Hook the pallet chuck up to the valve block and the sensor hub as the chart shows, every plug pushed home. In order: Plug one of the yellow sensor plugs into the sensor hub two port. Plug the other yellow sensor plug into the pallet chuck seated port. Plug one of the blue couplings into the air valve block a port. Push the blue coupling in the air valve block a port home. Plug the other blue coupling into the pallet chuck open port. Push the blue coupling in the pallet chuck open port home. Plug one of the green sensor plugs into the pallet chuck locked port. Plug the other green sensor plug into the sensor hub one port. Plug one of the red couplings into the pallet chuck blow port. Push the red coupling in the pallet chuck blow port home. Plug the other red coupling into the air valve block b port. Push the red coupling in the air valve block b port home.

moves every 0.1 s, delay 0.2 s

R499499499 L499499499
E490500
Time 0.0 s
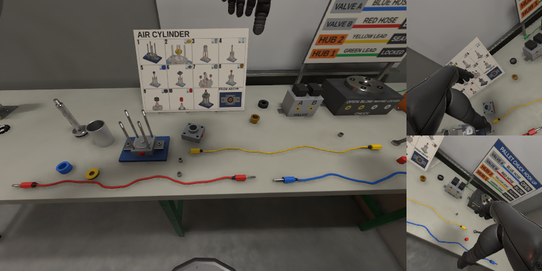C548 R620527298500600500502500600096t515488623i521606624m504606625r487607622l472604602e633528216 L520515333500600500498500400096t515512623i521394624m504394625r487393622l472396602e449496285 E501537

E465499
R499498499 E431498
E403497
E390496
E399497
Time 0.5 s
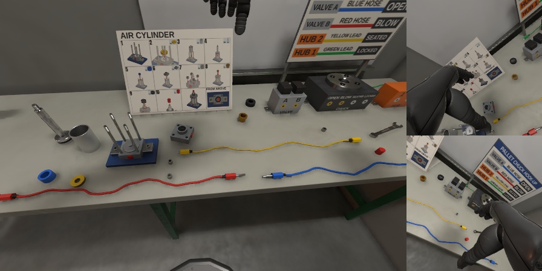C547 R612527311500600500491500600096t515488623i521606624m504606625r487607622l472604602e634529231 L509515334500600500509500400096t515512623i521394624m504394625r487393622l472396602e443496279 E495537

E426497
hold
hold
hold
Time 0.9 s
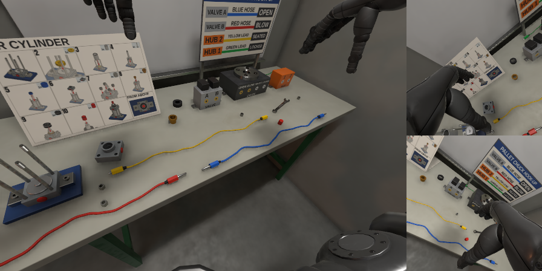C545 R569528349500600500452500587096t515488623i521606624m504606625r487607622l472604602e621529285 L465516328500600500548500413096t515512623i521394624m504394625r487393622l472396602e428497251 E471536

hold
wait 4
L497498500501501501500
L493496503503503504500
L489495506505506506500
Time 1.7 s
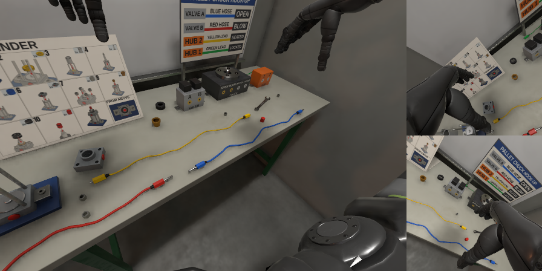C545 R561528353500600500446500584096t515488623i521606624m504606625r487607622l472604602e617529292 L459516326500600500554500416096t515512623i521394624m504394625r487393622l472396602e426497247 E467536

L485493509508508509500
L480490511509511513500
L477487514511513517500
L474483515512515521500
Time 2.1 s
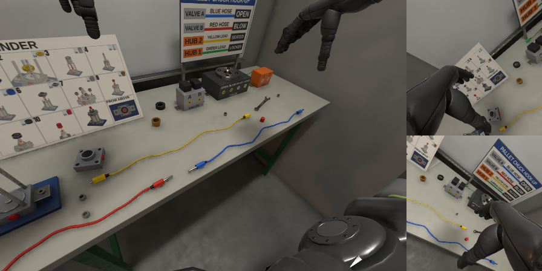C545 R561528353500600500446500584096t515488623i521606624m504606625r487607622l472604602e617529292 L455515329493600506548509413096t515512623i521394624m504394625r487393622l472396602e424498246 E467536

L472480516513517525500
L470476515513519530500
L470473514514520535500
L472471512514521540500
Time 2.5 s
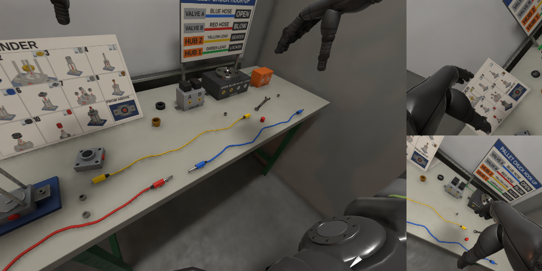C545 R561528353500600500446500584096t515488623i521606624m504606625r487607622l472604602e617529292 L445509336470592524525532408096t515512623i521394624m504394625r487393622l472396602e419498242 E467536

L475468509514522546500e475507484
L481467504513522551500e474509483
L488467499513521556500e473510481
L496470493513520560500e474510479
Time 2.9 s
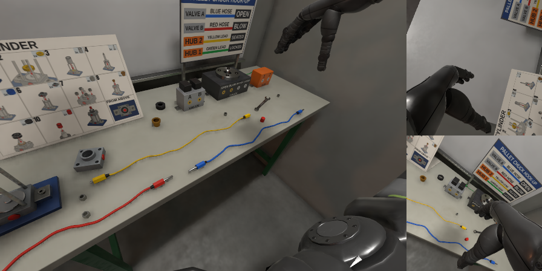C545 R561528353500600500446500584096t515488623i521606624m504606625r487607622l472604602e617529292 L433497342440561551478548415096t515512623i521394624m504394625r487393622l472396602e410499236 E467536

L506474486514519564500e473511475
L515480479515518567500e474513475
L523486472517517569500e474515473
L529494464519516570500e474518472
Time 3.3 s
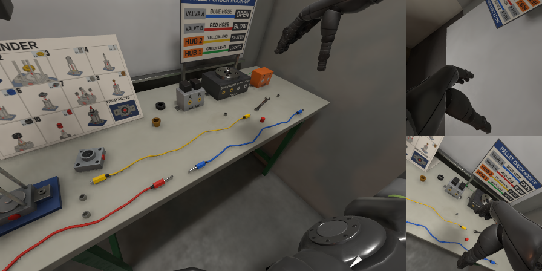C545 R561528353500600500446500584096t515488623i521606624m504606625r487607622l472604602e617530292 L431483342433497575427522435096t515512623i521394624m504394625r487393622l472396602e399503228 E467536

L532501457521516570500e475519470
L532508450523515570500
L528516446525514567500
L522524444527513565500
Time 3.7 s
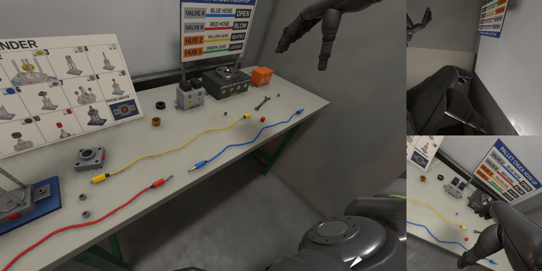C545 R562528353500600500446500584096t515488623i521606624m504606625r487607622l472604602e618529292 L444477329485436575422460451096t515512623i521394624m504394625r487393622l472396602e390509217 E467536

L514530446527511563500
L504536449526509561500
L493541453524508559500
L482546458521506558500
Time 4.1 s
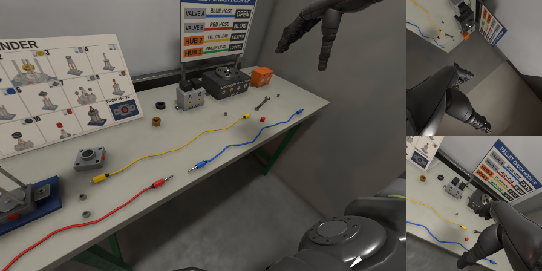C545 R562528353500600500446500584096t515488623i521606624m504606625r487607622l472604602e618529293 L456486308558434548466427441096t515512623i521394624m504394625r487393622l472396602e381519205 E467536

L472549463518504557500e492523469
L464550467515503554500e494523470
L455550471511501552500e496522470
L449548473507500549500e498520470
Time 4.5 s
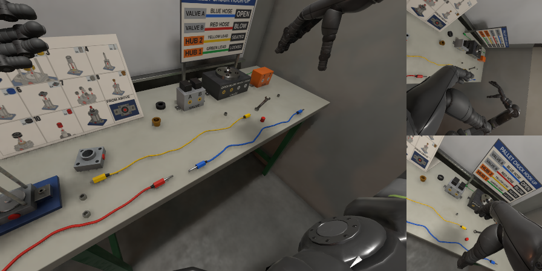C545 R562528353500600500446500584096t515488623i521606624m504606625r487607622l472604602e618530293 L452506291595485529515440421096t515512623i521394624m504394625r487393622l472396602e377527192 E467536

L445544474503498546500e500518473
L443539474499497542500e501516475
L442535473496496539500e502515476
L444529472494496535500e503512478
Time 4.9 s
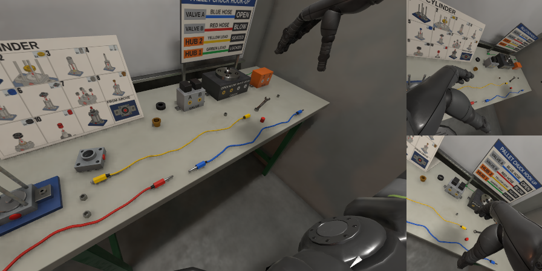C545 R562528354500600500446500584096t515488623i521606624m504606625r487607622l472604602e618530293 L433528281585544530545469416096t515512623i521394624m504394625r487393622l472396602e376536180 E467536

L448524471493496531500e504510480
L453518472493495527500e504509482
L459514473492495522500e504507484
L466510476493496518500e503507488
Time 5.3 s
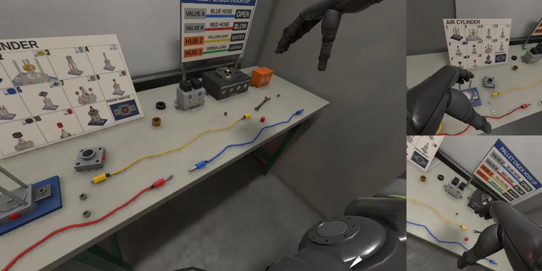C545 R562528353500600500446500584096t515488623i521606624m504606625r487607622l472604602e618530293 L411542270553579529559489420096t515512623i521394624m504394625r487393622l472396602e378541171 E467536

L473507480493496514500
L480505484495497510500
L487503489496498507500
L493501494498499504500
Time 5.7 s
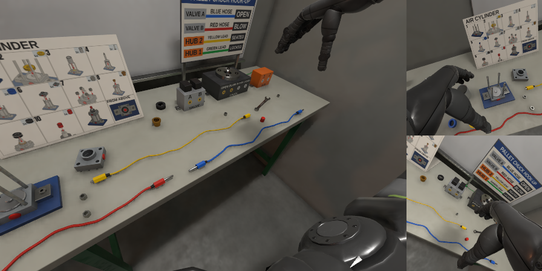C545 R562528353500600500446500584096t515488623i521606624m504606625r487607622l472604602e618530293 L396547261529593523565498424096t515512623i521394624m504394625r487393622l472396602e379544166 E467536

hold
hold
hold
Rm500499500
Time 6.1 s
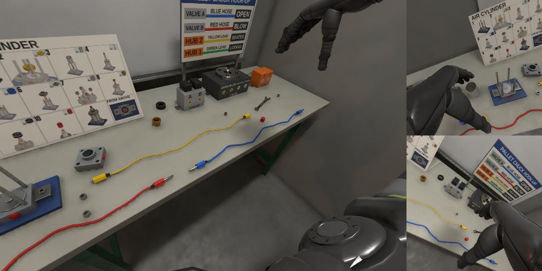C545 R562528353500600500446500584096t515488623i521606624m504606625r487607622l472604602e618530293 L392548258523595521567500426096t515512623i521394624m504394625r487393622l472396602e379544164 E467536

Ri498500500m500488501r500494501l500499500
Ri496500500m500457488r500467498l502482507
Ri495500500m502443464r502439474l505451500
Rm502459455r502447453l507439474
Ri498500500m502483468r504473453l505459452
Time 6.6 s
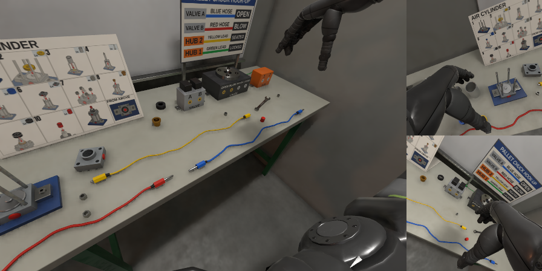C545 R562528353500600500446500584086t515488623i518605624m504573619r487582621l473591608e618530293 L392548258523595521567500426096t515512623i521394624m504394625r487393622l472396602e379544164 E467536

Rr502494475l503487463
Rm500498493r500499492l500500483
Rr500500495l500501495
Rm500500497 B501498499
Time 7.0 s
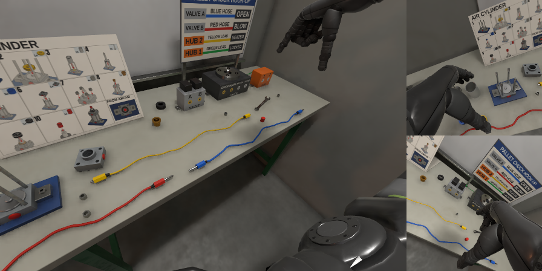C545 R562528353500600500446500584072t515488623i515605624m506544579r490540571l479538564e618530293 L392548258523595521567500426096t515512623i521394624m504394625r487393622l472396602e379544164 E467536

Rr500500498 B503491497
Rr500500499 B506481493
B509470489
B512459486
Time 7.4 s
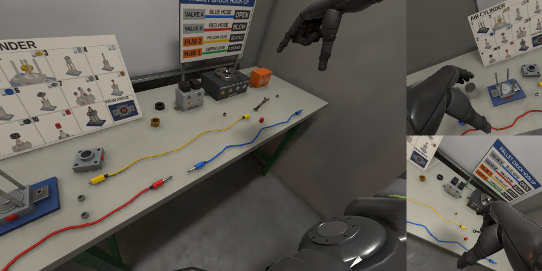C544 R562527353500600500446500584072t515488623i515606624m506544574r490540567l478539560e618530293 L392548258523595521567500426096t515512623i521394624m504394625r487393622l472396602e380544164 E467536

B514450483
B517443480
B518438478
B519434477
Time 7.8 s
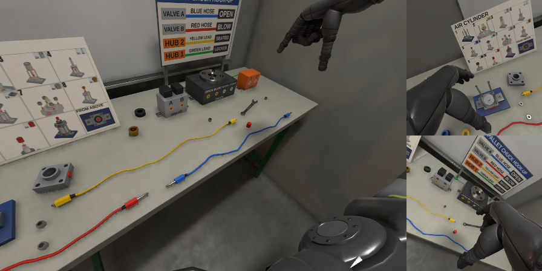C545 R562528354500600500446500584072t515488623i515606624m506544574r490540566l478539560e616530292 L392548258523595521567500426096t515512623i521394624m504394625r487393622l472396602e378544162 E467536

B519433477
L501499500 B519434477
B519435477
B517440479
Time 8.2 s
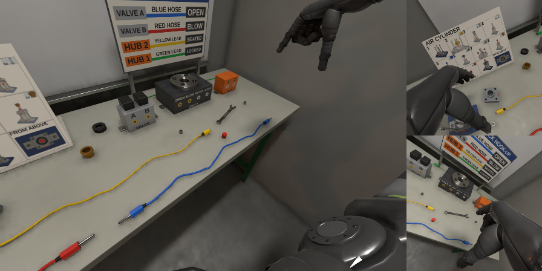C545 R562528353500600500446500584072t515488623i515606624m506544574r490540566l478539560e615529291 L392548258523595521567500426096t515512623i521394624m504394625r487393622l472396602e377544160 E467536

B515447481
B513455484
B511463487
B508473491
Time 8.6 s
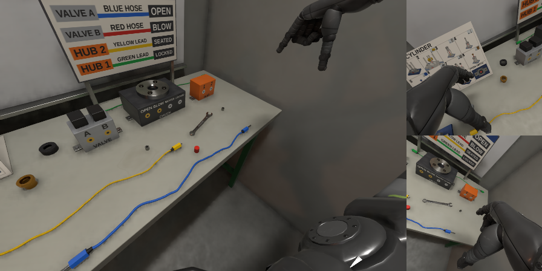C545 R562528353500600500446500584072t515488623i515606624m506544574r490540566l478539560e615529291 L392548257523595520567500426096t515512623i521394624m504394625r487393622l472396602e377544161 E467536

B505485494
hold
hold
hold
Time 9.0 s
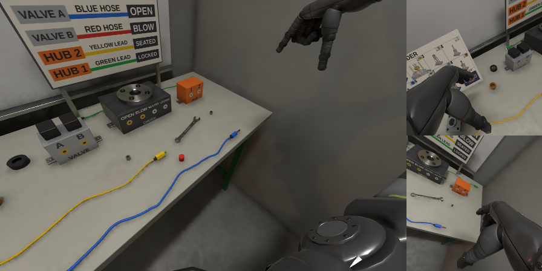C545 R561528353500600500446500584072t515488623i515606624m506544574r490540566l478539560e616529292 L391548257523595520567500426096t515512623i521394624m504394625r487393622l472396602e378544163 E467536

hold
hold
L501499501
hold
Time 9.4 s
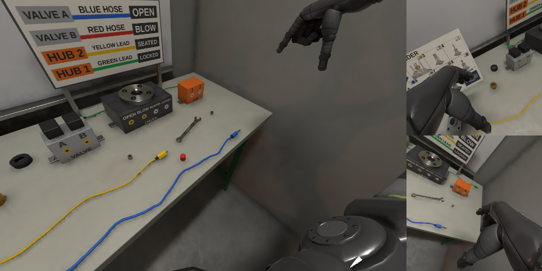C545 R562527353500600500446500584072t515488623i515606624m506544574r490540566l478539560e618530293 L392548258523595521567500426096t515512623i521394624m504394625r487393622l472396602e380544165 E467536

hold
hold
R499500500
R499502501499500501500
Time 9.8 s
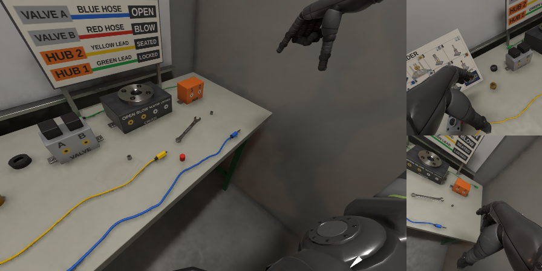C545 R562528353500600500446500584072t515488623i515606624m506544574r490540566l478539560e618530293 L392548258523595521567500426096t515512623i521394624m504394625r487393622l472396602e379544164 E467536

R497505502
R496509503498501503500
R493513504497502504500e501507502
R492517505496502505500e501508502
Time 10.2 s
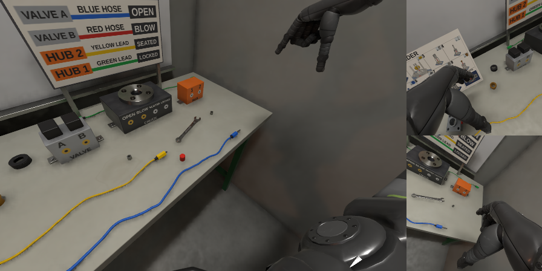C545 R561529354499600499446500584072t515488623i515606624m506544574r490540566l478539560e618530293 L392548258523595521567500426096t515512623i521394624m504394625r487393622l472396602e379544164 E467536

R489520505495502505500e501509503
R486524505494502506500e501513505
R483528506493502508500e501515505
R480532505492502509500e500516506 L500500500
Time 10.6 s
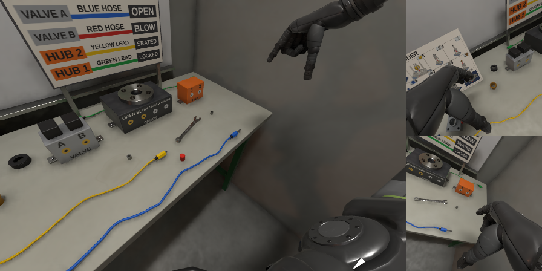C545 R557536356492599493449502586072t515488623i515606624m506544574r490540566l478539560e618533294 L392548257523595521567500426096t515512623i521394624m504394625r487393622l472396602e379545164 E467536

R477534504491502509500e499519508
R473536502490502510500e499521508
R468540500489502511500e498523509
R464541497487502511500
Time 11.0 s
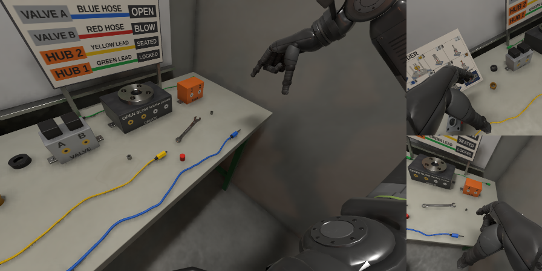C545 R549548357481597483450506587072t515488623i515606624m506544574r490540566l478539560e618539296 L392548258523595521567500426096t515512623i521394624m504394625r487393622l472396602e379544164 E467536

R459542493486502511500
R456543489484502512500e493524512
R451543483483501512500e492523513
R447542478482501512500e489523514
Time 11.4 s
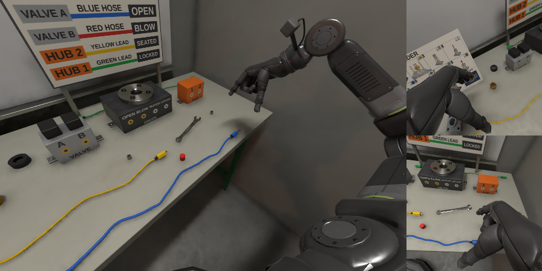C545 R535564355467588467451514586072t515488623i515606624m506544574r490540566l478539560e617549301 L392548257523595521567500426096t515512623i521394624m504394625r487393622l472396602e379544164 E467536

R444539472481500512500e487524515
R443537470481500512500e484524516
R440533476485501513500e482525517
R436525496496504516500e476524520
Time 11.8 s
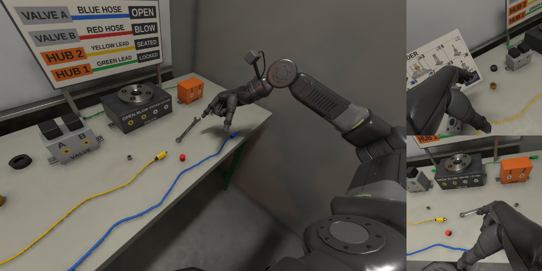C545 R513580345454571447448527581072t515488623i515606624m506544574r490540566l478539560e612558307 L392548258523595521567500426096t515512623i521394624m504394625r487393622l472396602e379544164 E467536

R433514521511506519500e470523523
R434500541524507521500e466520525
R437487548533507521500e463515525
R439477544537505521500e462510524
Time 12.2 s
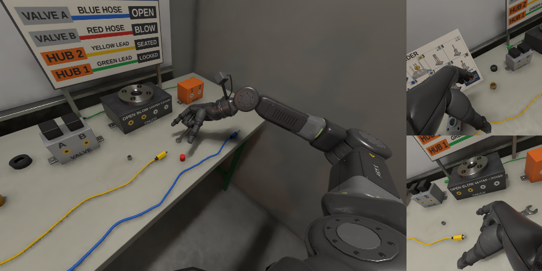C545 R488588346437559449447516583072t515488623i515606624m506544574r490540566l478539560e603568315 L392548258523595521567500426096t515512623i521394624m504394625r487393622l472396602e379544164 E467536

R439469533541501521500e459505523
R439463518543497521500e457501522
R439459501545492521500e455498521
R441458483546487520500e453494519
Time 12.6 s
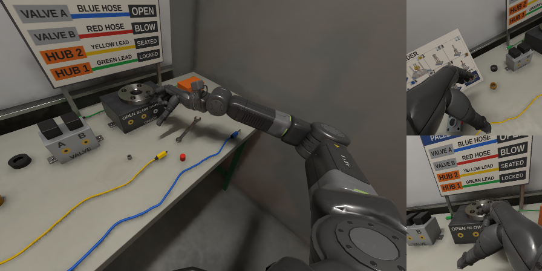C545 R463580362420556479452461579072t515488623i515606624m506544574r490540566l478539560e588572324 L392548258523595521567500426096t515512623i521394624m504394625r487393622l472396602e380544164 E467536

R444462467546483518500e452492517
R447467450547478517500
R454477437546474515500
R462487427545470513500
